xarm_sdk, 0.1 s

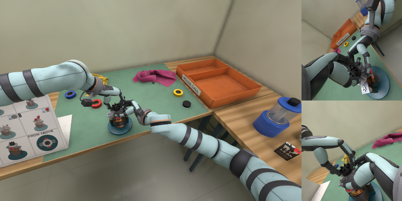R 546 87 116, 10 96 -26, 99 -11 0, 27, tips 13 11 104, 13 66 106, 5 37 60. L 547 92 132, 0 1 -100, -52 85 1, 25, tips 12 -20 104, 20 -57 105, 5 -57 105. Base. Camera 175 -8 508, 72 -8 -69, -10 -99 2
right.set_servo_cartesian([545.8, 86.7, 115.6, 179.5, -74.8, 84.4])
right.set_gripper_position(289)
right.move_thumb(12.5, 11.2, 104.4)
right.move_index(13.2, 65.9, 105.7)
right.move_middle(5.4, 36.6, 60.4)
left.set_servo_cartesian([547.4, 92.5, 132.4, 179.4, 0.1, -148.7])
left.set_gripper_position(263)
left.move_thumb(12.4, -19.7, 104.0)
left.move_index(20.4, -57.4, 105.1)
left.move_middle(5.3, -57.1, 104.8)
base.move(0.0, 0.0, 0.0)

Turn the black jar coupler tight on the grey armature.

right.set_servo_cartesian([546.0, 87.5, 115.5, 179.6, -74.9, 84.3])
right.set_gripper_position(265)
right.move_thumb(12.5, 13.0, 104.3)
right.move_index(13.0, 65.7, 105.7)
right.move_middle(5.3, 36.7, 60.3)
left.set_servo_cartesian([546.8, 91.6, 132.8, 179.7, 0.0, -172.9])
left.set_gripper_position(110)
left.move_thumb(13.5, -28.9, 102.2)
left.move_index(19.2, -53.8, 104.1)
left.move_middle(5.4, -53.5, 104.0)
base.move(0.0, -0.2, 0.0)
